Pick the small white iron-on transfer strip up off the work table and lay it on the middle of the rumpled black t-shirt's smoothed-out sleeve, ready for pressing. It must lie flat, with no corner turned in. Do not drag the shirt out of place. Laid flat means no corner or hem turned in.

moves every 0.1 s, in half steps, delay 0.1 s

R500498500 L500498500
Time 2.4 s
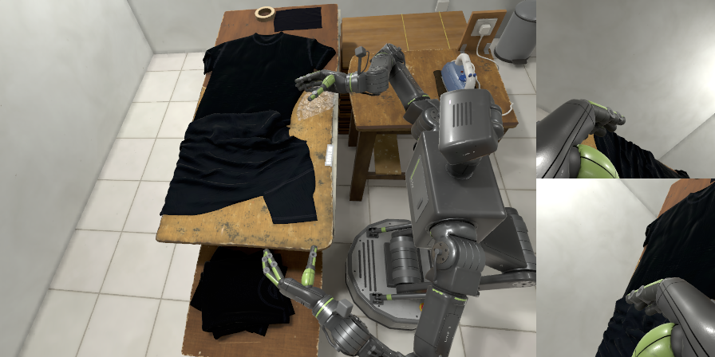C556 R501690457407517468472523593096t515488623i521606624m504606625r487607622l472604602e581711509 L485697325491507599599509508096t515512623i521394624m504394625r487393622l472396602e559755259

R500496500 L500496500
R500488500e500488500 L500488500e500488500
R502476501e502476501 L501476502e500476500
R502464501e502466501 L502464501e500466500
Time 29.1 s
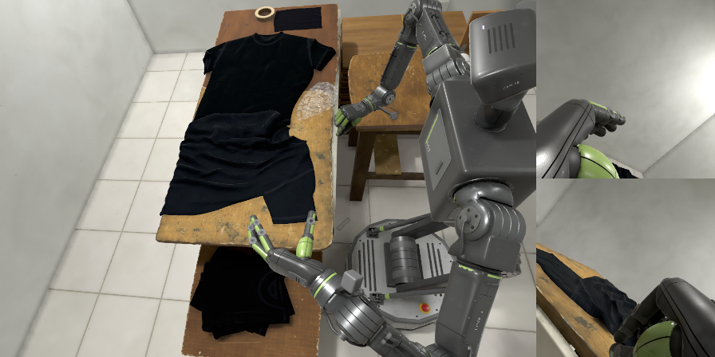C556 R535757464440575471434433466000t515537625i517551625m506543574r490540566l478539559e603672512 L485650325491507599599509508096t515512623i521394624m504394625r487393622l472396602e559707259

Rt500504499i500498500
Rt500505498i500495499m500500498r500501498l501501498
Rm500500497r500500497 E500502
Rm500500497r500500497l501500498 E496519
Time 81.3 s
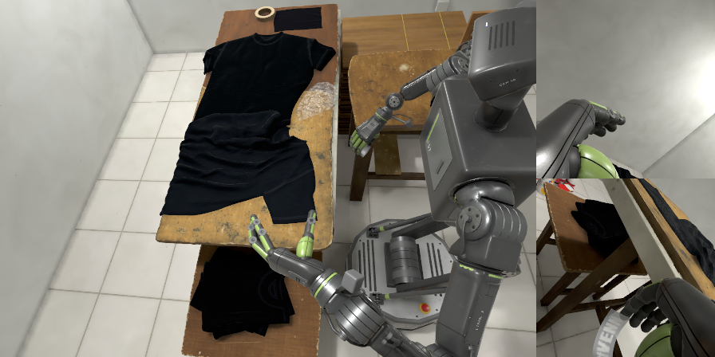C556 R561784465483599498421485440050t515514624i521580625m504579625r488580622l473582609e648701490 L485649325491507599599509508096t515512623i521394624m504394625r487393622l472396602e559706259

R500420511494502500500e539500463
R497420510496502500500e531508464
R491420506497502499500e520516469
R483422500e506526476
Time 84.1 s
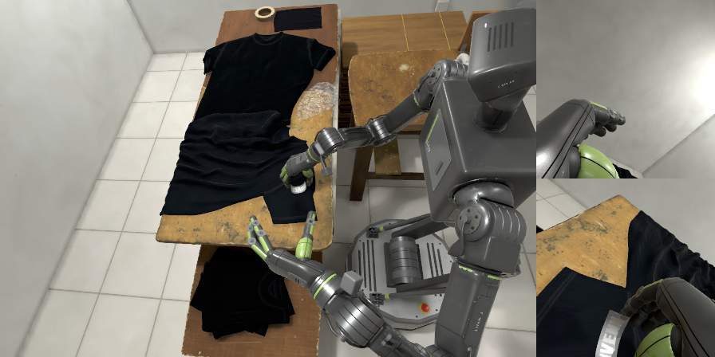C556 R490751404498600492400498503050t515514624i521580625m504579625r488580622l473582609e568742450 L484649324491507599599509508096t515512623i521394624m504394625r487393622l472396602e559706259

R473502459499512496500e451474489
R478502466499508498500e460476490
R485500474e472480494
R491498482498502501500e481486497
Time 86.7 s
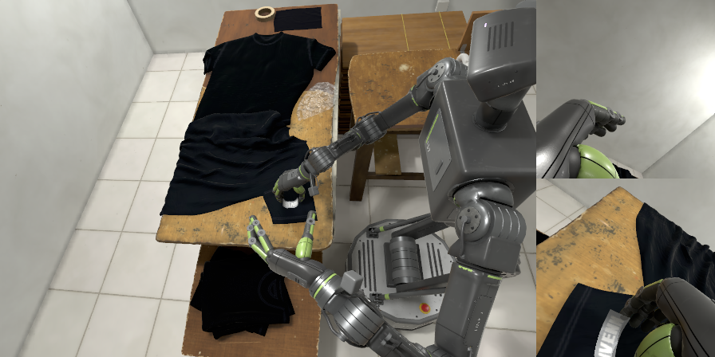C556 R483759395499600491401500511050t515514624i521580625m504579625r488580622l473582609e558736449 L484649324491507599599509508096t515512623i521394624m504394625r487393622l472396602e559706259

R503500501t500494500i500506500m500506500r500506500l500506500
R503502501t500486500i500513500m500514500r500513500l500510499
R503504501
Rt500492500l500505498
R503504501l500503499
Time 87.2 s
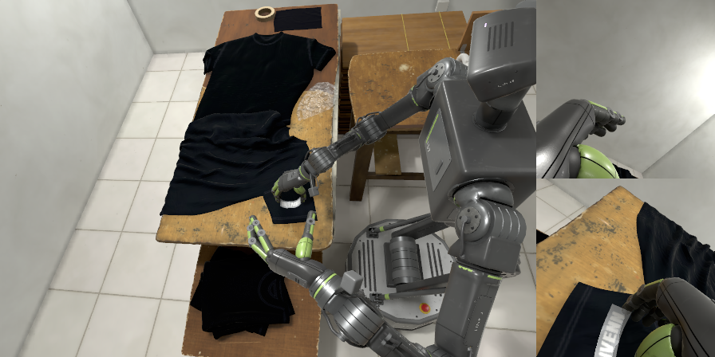C556 R483760395499600491401500511075t515502624i521591625m504592625r488592622l472592608e559737449 L484649324491507599599509508096t515512623i521394624m504394625r487393622l472396602e559706259

R501504502
R501506502
R503504501
R503504501
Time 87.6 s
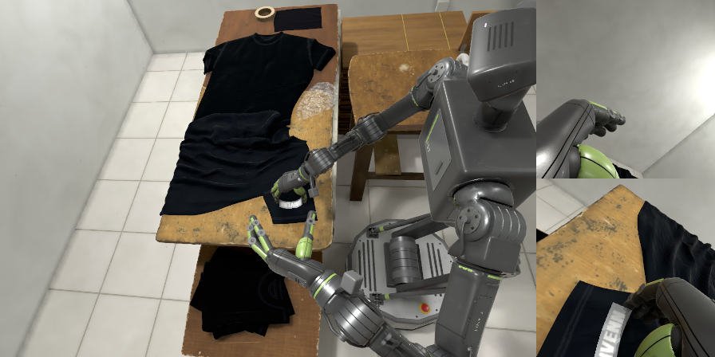C556 R483761395499600491401500511077t515501624i521592625m504593625r488593622l472594607e559737449 L484649324491507599599509508096t515512623i521394624m504394625r487393622l472396602e559706259

R503504501
hold
hold
hold
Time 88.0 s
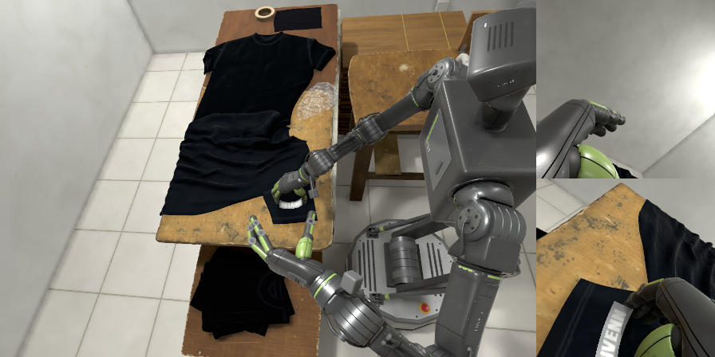C556 R483762395499600491401500511077t515501624i521592625m504593625r488593622l472594607e560737449 L484649324491507599599509508096t515512623i521394624m504394625r487393622l472396602e559706259

R503500501t500489500i500511500m500511500r500510500l500508496
R501504502t500487499m500514500r500514500
R501506502i500508499l500508496
R503504501i500504499m500505500l499506497
R503504501
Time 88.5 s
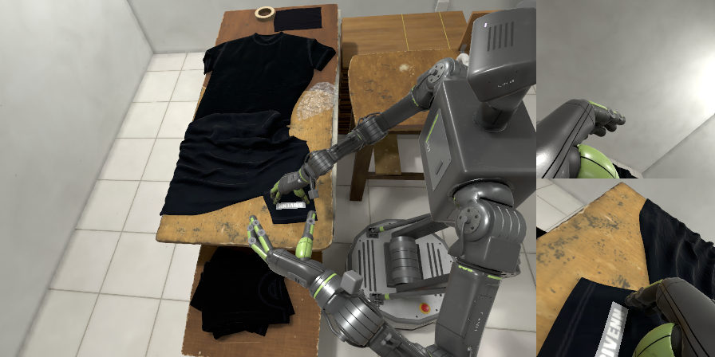C556 R483763395499600491401500511096t515488623i521602626m504606625r487606622l472602603e560737449 L484649324491507599599509508096t515512623i521394624m504394625r487393622l472396602e559706259

R503504501l500502499
R503504501
hold
R501500502
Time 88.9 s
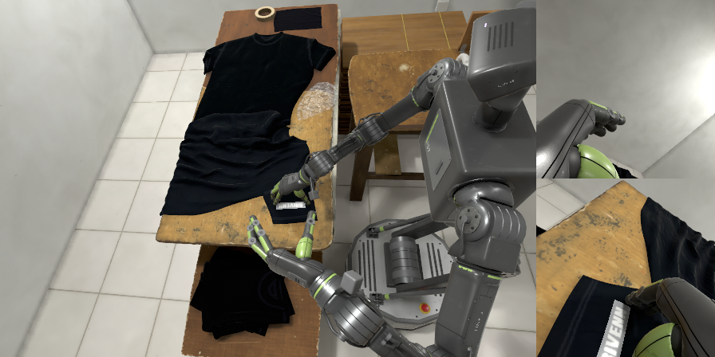C556 R483764395499600491401500511096t515488623i521604625m504607625r487607622l472604602e561738449 L484649324491507599599509508096t515512623i521394624m504394625r487393622l472396602e559706259

hold
hold
hold
R503486501
R503472503
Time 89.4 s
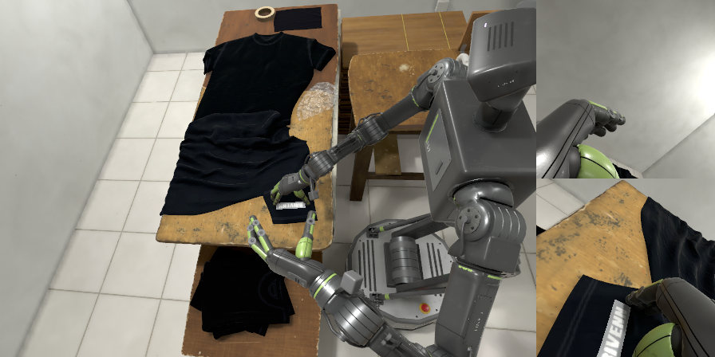C556 R483765395499600491401500511096t515488623i521604625m504607625r488607622l472604602e561738449 L484649324491507599599509508096t515512623i521394624m504394625r487393622l472396602e559706259

R505456507
R511446513501498502500
R526438533497490510500e506492543
R538434552495482519500e530494576
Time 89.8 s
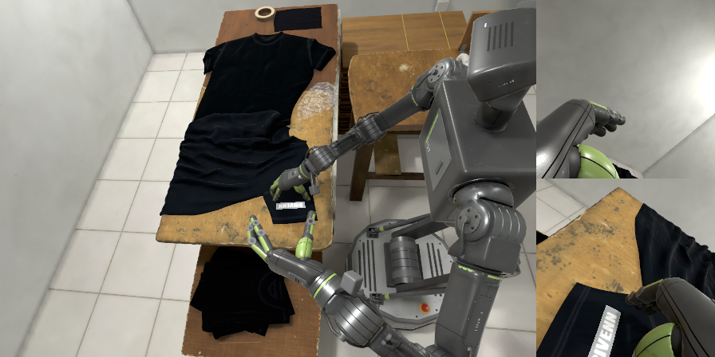C556 R484756396498600491401499511096t515488623i521604625m504607625r488607622l472604602e559736450 L484649324491507599599509508096t515512623i521394624m504394625r487393622l472396602e559706259

R549444569494480524500
R555456575494480524500
R555468575496480523500
R551476570496480523500
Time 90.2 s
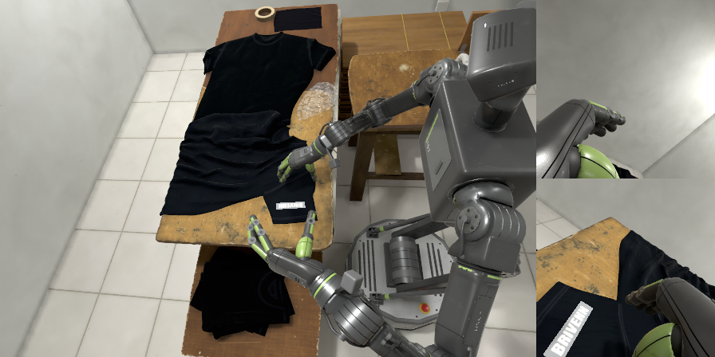C556 R493744409484598486401484497096t515488623i521604625m504607625r488607622l472604602e570735469 L485649324491507599599509508096t515512623i521394624m504394625r487393622l472396602e559706259

R544484558497484519500
R534488542498488512500
R518494523498494507500
R506498509499498503500
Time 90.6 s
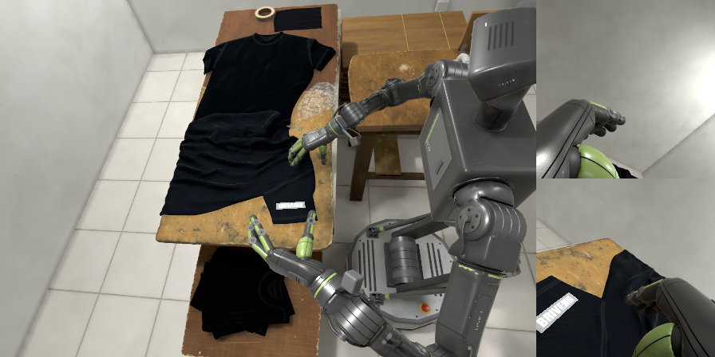C556 R502741421473595481405470486096t515488623i521604625m504607625r488607622l472604602e587729486 L485649324491507599599509508096t515512623i521394624m504394625r487393622l472396602e559706259

hold
hold
hold
hold
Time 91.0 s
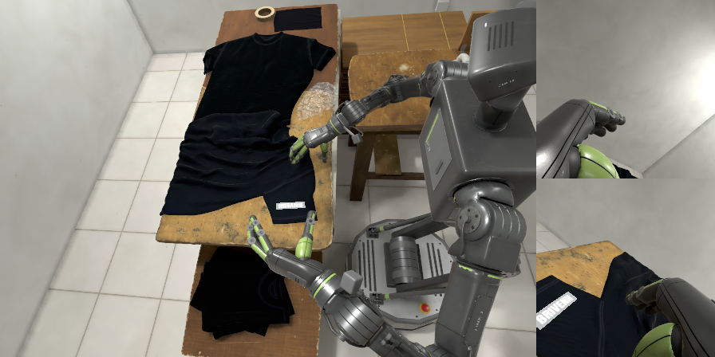C556 R502740422472594481406469485096t515488623i521604625m504607625r488607622l472604602e589728487 L484649324491507599599508508096t515512623i521394624m504394625r487393622l472396602e559706259

hold
hold
hold
hold
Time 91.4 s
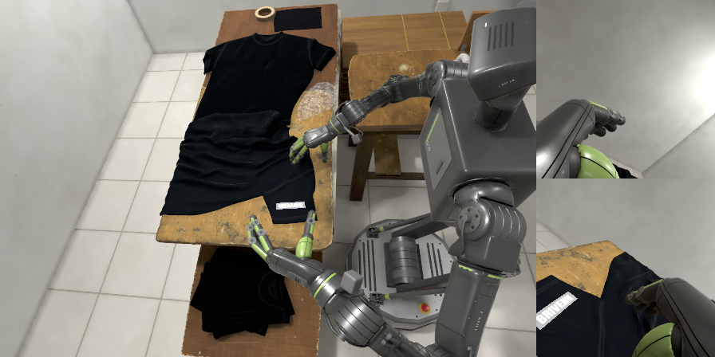C556 R502741422472594481406469485096t515488623i521604625m504607625r488607622l472604602e589728487 L485649324491507599599509508096t515512623i521394624m504394625r487393622l472396602e559706259

hold
hold
hold
hold
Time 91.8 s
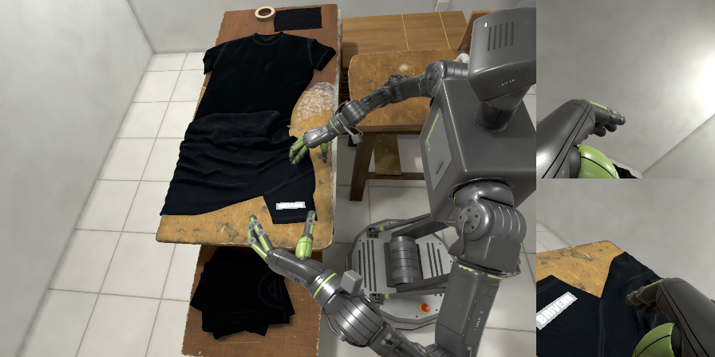C556 R502741422472594481406469485096t515488623i521604625m504607625r488607622l472604602e589728487 L484649324491507599599509508096t515512623i521394624m504394625r487393622l472396602e559706259

done
